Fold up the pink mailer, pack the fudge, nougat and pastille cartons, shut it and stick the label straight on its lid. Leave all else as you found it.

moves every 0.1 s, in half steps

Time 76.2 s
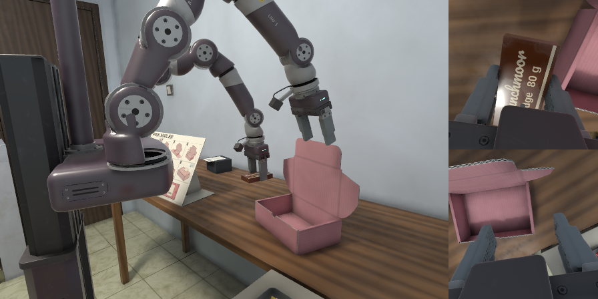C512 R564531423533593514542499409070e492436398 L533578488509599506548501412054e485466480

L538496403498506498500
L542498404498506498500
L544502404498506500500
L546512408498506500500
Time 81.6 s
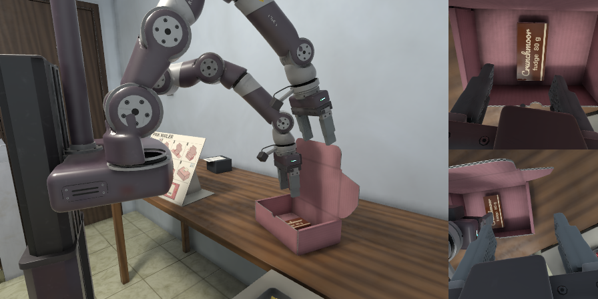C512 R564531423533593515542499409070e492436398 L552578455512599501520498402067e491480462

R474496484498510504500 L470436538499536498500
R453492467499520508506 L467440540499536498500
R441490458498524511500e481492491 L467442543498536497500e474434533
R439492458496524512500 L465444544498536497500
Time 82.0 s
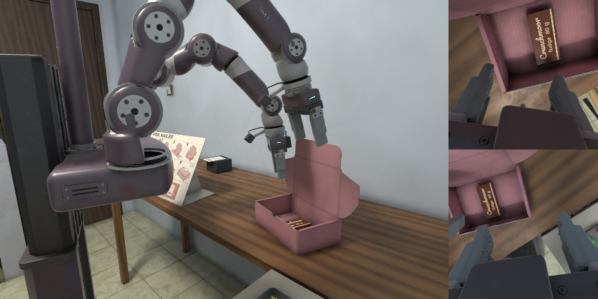C512 R555530416529595509529501404077e487433396 L546565464515599496493497400067e485465468

R440494459495524511500 L463446545499536498500
R446494462497524510500 L462448546499536498497
R466496475497516507500 L462450546499536498496
L462452546499536496500
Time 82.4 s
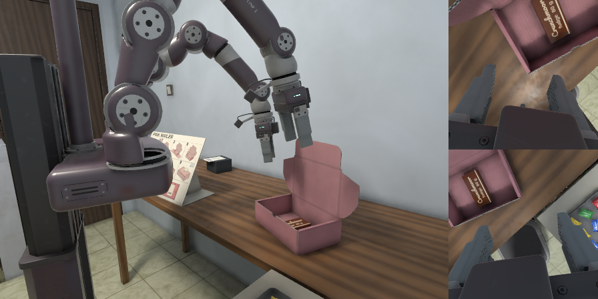C512 R546530410525597504516500401077e480430393 L539555473516598491467497406063e478454475

R496498501 L462454546499536496500
L460456545499536498500
L460456545499536498500
L463456541499536498500
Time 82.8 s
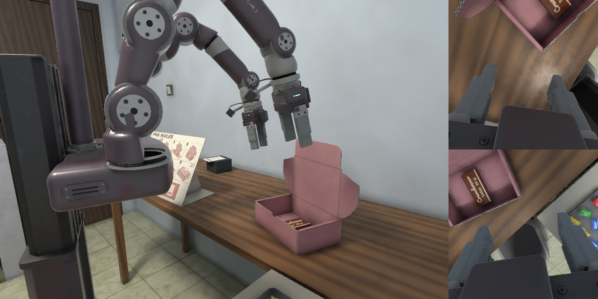C512 R546529410524597504516500401077e480430393 L531546483516598487444498417063e470446481

L464456540499536498500
L468458537499536498500
L470460533498536497500
L470460531499536496500
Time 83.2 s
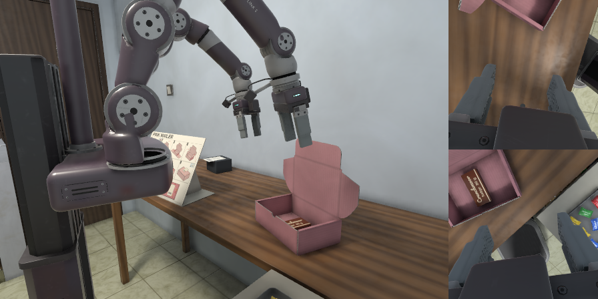C512 R546529410524597504516500401077e480430393 L525537490514597481424499435063e463442485

L473460528500536497500
L479462522499534498500
L486476512499522498500
L495490503
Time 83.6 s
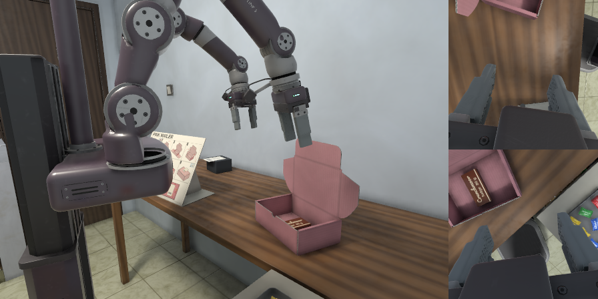C512 R546529410524597504516500401077e480430393 L521531494512597479412500452063e459439487

hold
hold
hold
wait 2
L496498498
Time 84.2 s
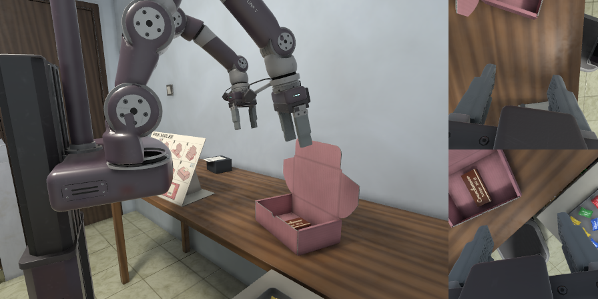C512 R546529410524597504516500401077e480430393 L521531494512597479413500451063e459439487

hold
hold
hold
B500502501
B500507504
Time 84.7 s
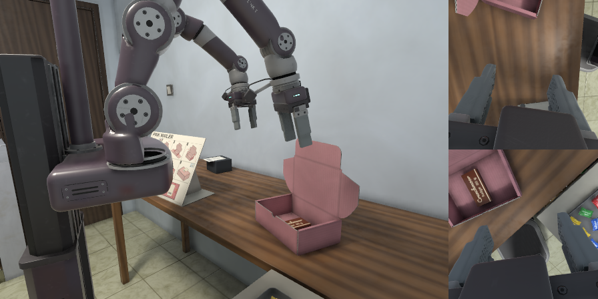C512 R546530410524597504516500401077e480430393 L521531494511597479413500451063e458439487

B500514507
B499521511
B499528515
B499536520
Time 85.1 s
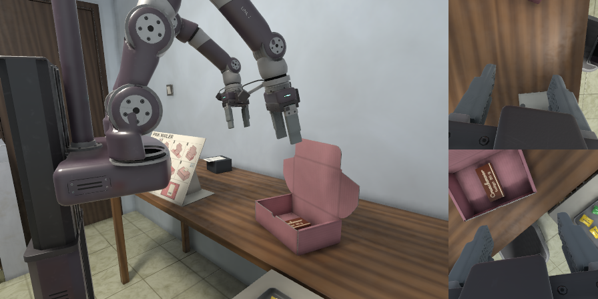C512 R541530427524597505520500402077e476430407 L512531509512597480415500447063e450439500

B499543523
B498548526
R497498502 B497553529
B497559532
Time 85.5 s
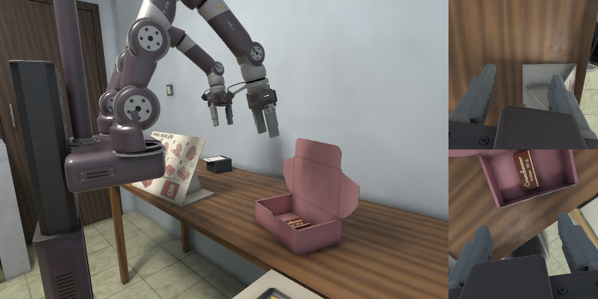C512 R532530453523597507527500404077e470430425 L498531533514597480419500441063e438439516

B497563534
B497566536
B496569537
B496572538
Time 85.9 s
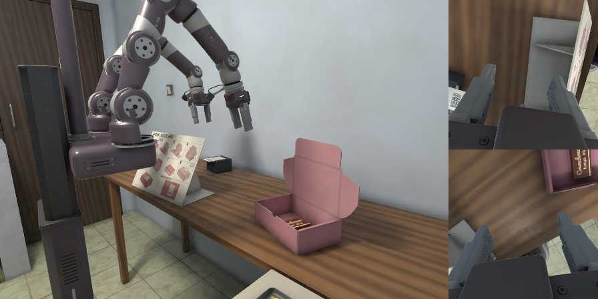C512 R515530490523597509538500407077e457430455 L472531566516597482426500433063e416439542

B496573540
B496573540
B496573540
B496573539
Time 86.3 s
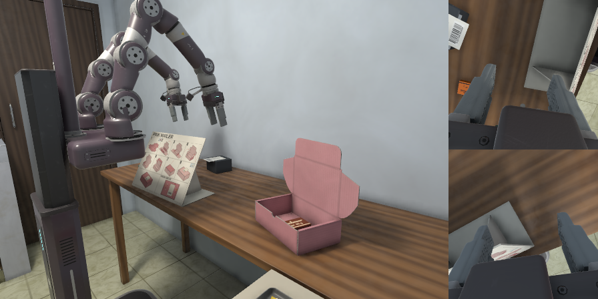C512 R489530533521597512550500413077e433430494 L436531603518597484435500424063e380439574

B496571538
B497569537
B497565535
B497561533
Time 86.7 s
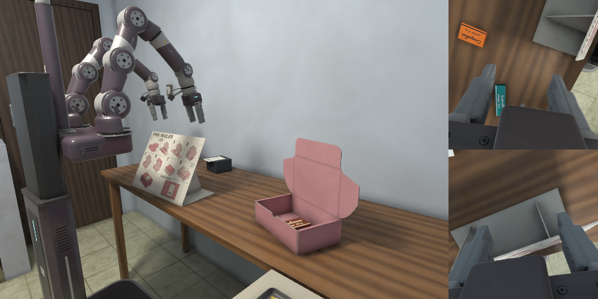C512 R467529561520597514557499418077e418430514 L408531626520597486443500418063e358439589

B497556531
B498551528
L501498496 B498546525
B498540522
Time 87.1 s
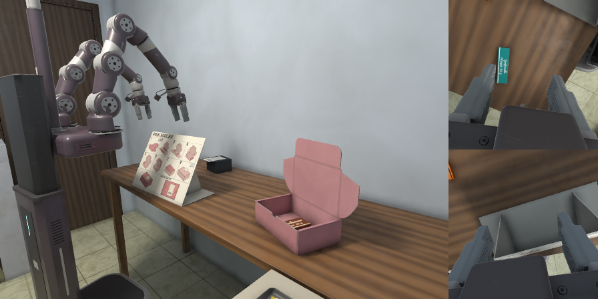C512 R446529583519597515564499423077e400430533 L382531643521597487449500414063e334439603

B499534518
B500526514
B500519510
B499511506
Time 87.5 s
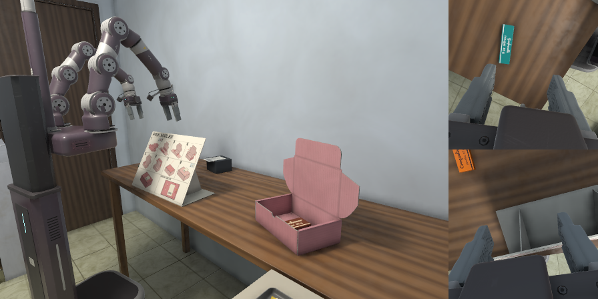C512 R435529594519597516567499426077e390430543 L369531651521597488453500412063e321439610

B500505502
hold
hold
hold
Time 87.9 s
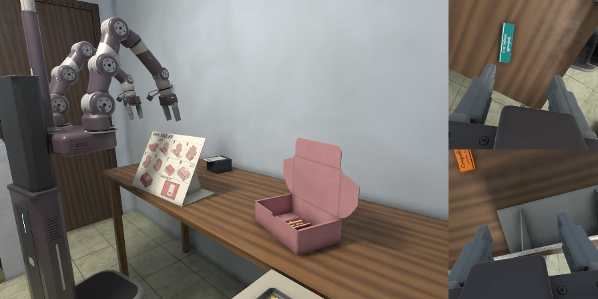C512 R436530594518597516567500426077e389430544 L369531651521597488453500412063e320439611

hold
hold
hold
hold
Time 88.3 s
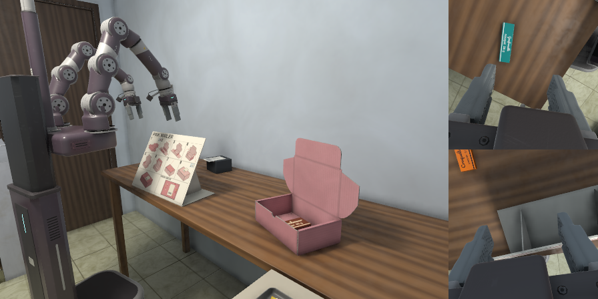C512 R435529594518597516567500426077e389430544 L369531651521597488453500412063e320439611

R500504504
R503528532
R506552562
R505566580
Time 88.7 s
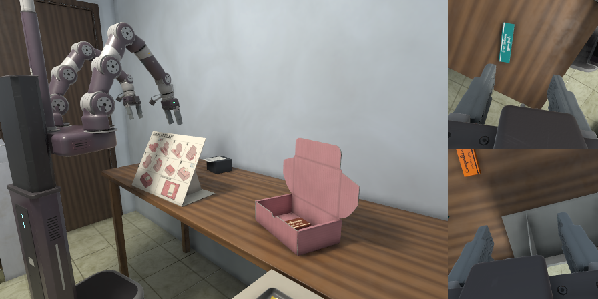C512 R436537603518597516567500426077e393434551 L369531651521597489453500412063e320439611

R503568584 L500506502
R501566582502502500500 L500542506
R497564580 L502582510500498500500
R497568582 L505602516500496500500
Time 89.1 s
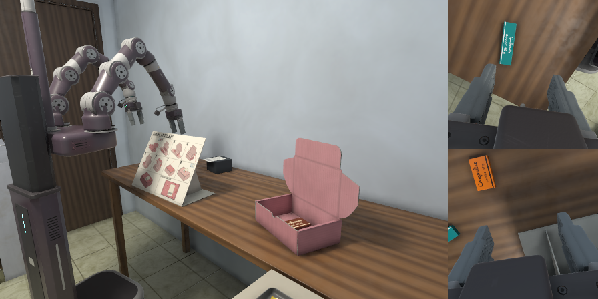C512 R437552620518597515566500425077e400445568 L370543653521597488454499411063e323443615

R497570582 L505604522500496500500
R495574578 L507604524
R493576572502500498500 L507604522502496498500
R492580566 L505604518502496498500
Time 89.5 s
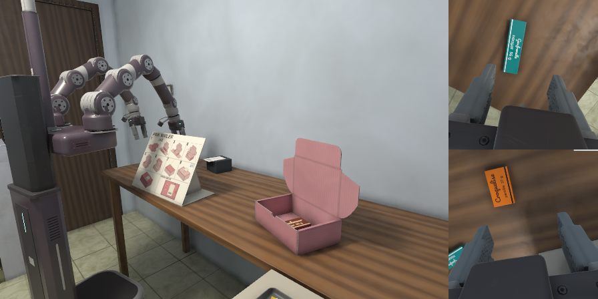C512 R436568637518597515566499425077e402461582 L371565658522597489456499410063e330456626

R492584560 L505604516502496500500
R492588550 L505604516
R494590542504502500500 L504602512502496500500
R495590530 L502598510
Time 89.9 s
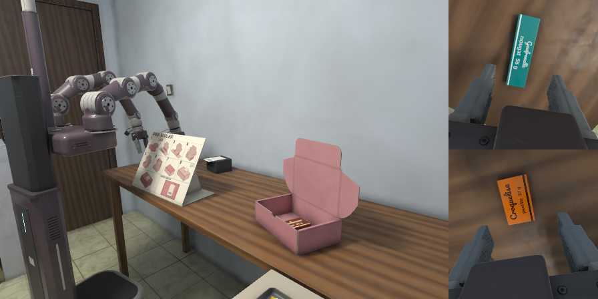C512 R435587647518597515565500424077e403480592 L372587661521597489458499409063e335473634

R495582518 L500586506502498498500
R496550508 L500552502
R498516502
hold
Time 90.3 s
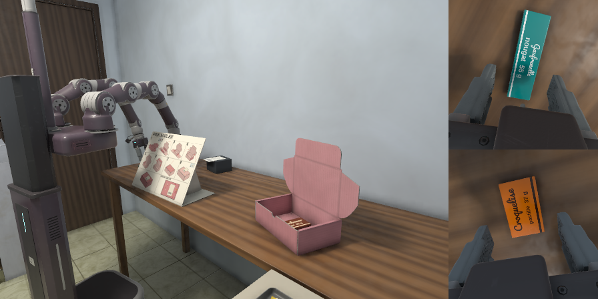C512 R434596649518597516565500424077e403490595 L373597662522597490458500409063e337483637

R498498496500500500500 L498498496
hold
hold
hold
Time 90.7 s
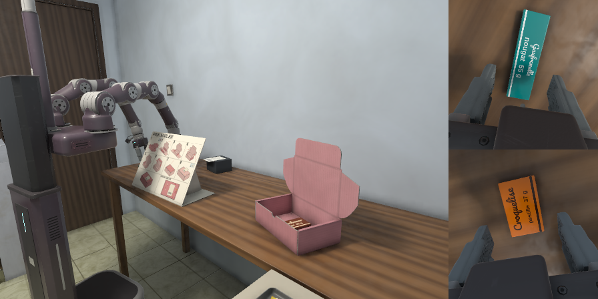C512 R434596649518597516565500424077e403491595 L372597662522597490458500409063e337483637

R500498498
hold
R502496498
hold
R500498498
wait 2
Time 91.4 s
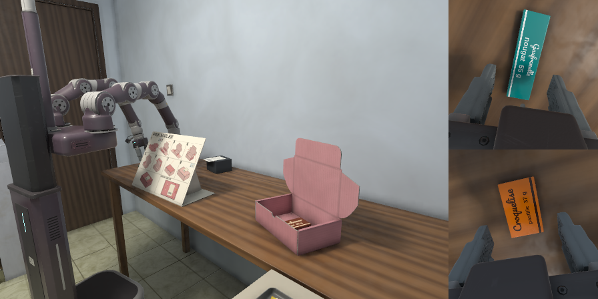C512 R434596649518597516565500424077e404491595 L372597662522597490458500409063e337483637

R510522506500496500497 L512522490500504500497
R520546513500494500496 L525546481500506500496
R521554515500496500497 L525554481
R514544511 L518546487500502500497
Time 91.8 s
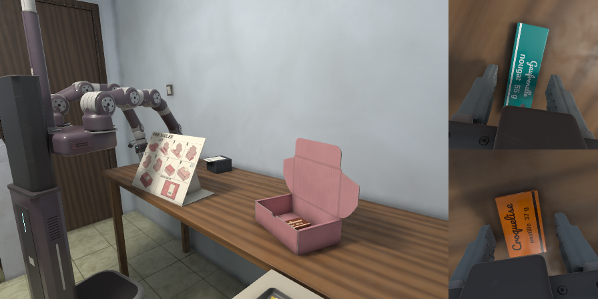C512 R438606652517597516567500426071e406504596 L377607659521597489456499410056e341492636

R506528504502500498497 L506528494
R500512500 L500512496502500498497
R498502498502500500497 L500502498
L500500498500500500497
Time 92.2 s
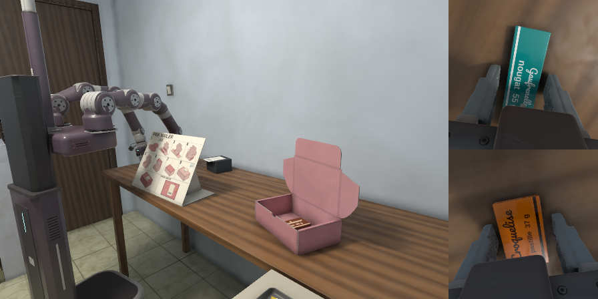C512 R438608652518597516567500426065e406506596 L377609659522597489456500410050e342494636

hold
R500498498500500500497 L500498500500500500497
R498498498 L498498498
R498498498500500500497 L498498498500500500497
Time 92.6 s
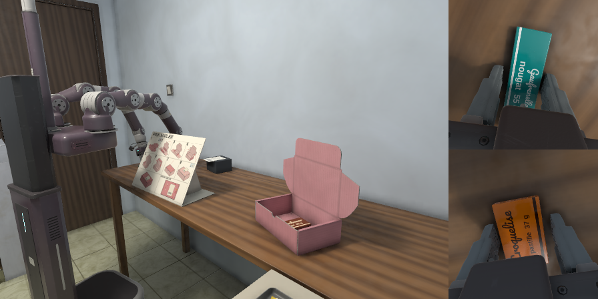C512 R438608652518597516567500426059e406506596 L377609659522597489455500410044e342494637

hold
R500498498500500500497 L498498498500500500497
hold
R498498498500500500497 L500498498500500500497
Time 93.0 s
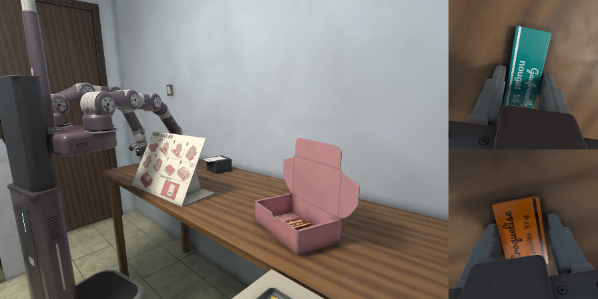C512 R439608652518597516567500426053e406506596 L377609659522597489455500410038e342494637

L500498498
R498498498500500500497 L498498498500500500497
L498498498
R500498498500500500497 L498498498500500500497
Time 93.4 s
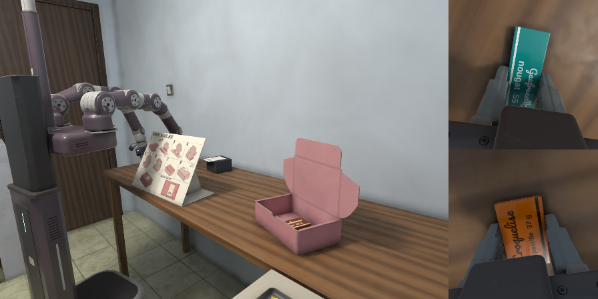C512 R438608652518597516567500426049e406506596 L377609659522597489455500410035e342494637

L500498498
hold
hold
hold
L498476498
